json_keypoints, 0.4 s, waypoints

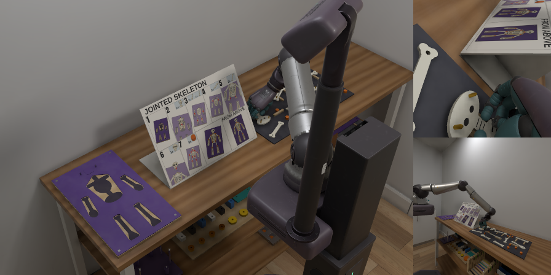R 548 -298 12, 24 0 -97, 0 100 0, 5, tips 17 31 107, 18 60 108, 6 43 74, -10 40 66, -21 39 60. Base. Camera -571 927 1364, 57 -49 -66, -65 -76 0
{"arm": {"points": [520.0, -298.8, 129.0, 548.4, -311.1, 12.4, 548.5, -285.6, 12.5], "thumb": [17.1, 31.1, 106.6], "index": [18.1, 59.6, 108.1], "middle": [6.1, 43.4, 73.8], "ring": [-10.1, 40.2, 66.1], "little": [-21.5, 39.1, 59.6]}, "base": [0.0, 0.0, 0.000]}

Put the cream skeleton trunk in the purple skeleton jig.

{"arm": {"points": [517.7, -299.2, 145.4, 545.7, -308.8, 28.7, 545.8, -288.8, 28.8], "thumb": [18.1, 36.4, 103.9], "index": [18.8, 55.1, 105.9], "middle": [6.1, 43.5, 68.6], "ring": [-10.0, 40.1, 61.0], "little": [-20.5, 39.6, 55.8]}, "base": [0.0, 0.7, 0.000]}
